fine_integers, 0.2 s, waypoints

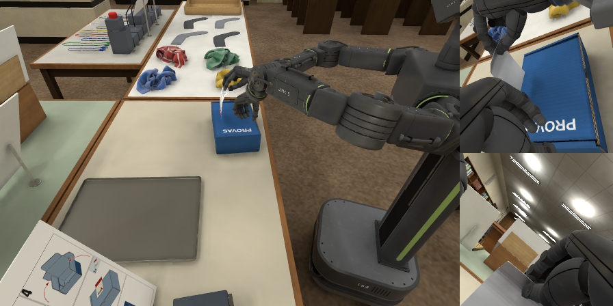R 692 81 201, 66 33 -67, 60 30 74, 0, tips 14 36 104, 19 44 105, 5 44 104, -9 36 47, -18 35 43. L 578 166 159, -11 -4 -99, -83 56 7, 20, tips 13 -23 105, 18 -55 105, 3 -56 106, -10 -57 102, -23 -58 92. Base. Camera 398 902 642, 25 -72 -65, -94 -33 1
69225,8085,20050,13406,21542,9534,0,1353,3565,10441,1876,4425,10488,472,4402,10393,-879,3580,4702,-1835,3484,4312,57844,16574,15878,14280,-26716,-257,1993,1266,-2293,10502,1776,-5503,10483,329,-5589,10552,-1017,-5651,10236,-2319,-5789,9176,0,0,0

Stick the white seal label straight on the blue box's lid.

69196,8070,20075,13406,21579,9544,0,1549,4772,9997,1734,3585,10135,431,3893,10112,-848,3558,4711,-1804,3482,4315,60992,13856,13413,13922,-26933,-261,2001,1229,-2303,10471,1776,-5435,10488,331,-5589,10564,-1019,-5721,10234,-2323,-5775,9175,4,-20,-3
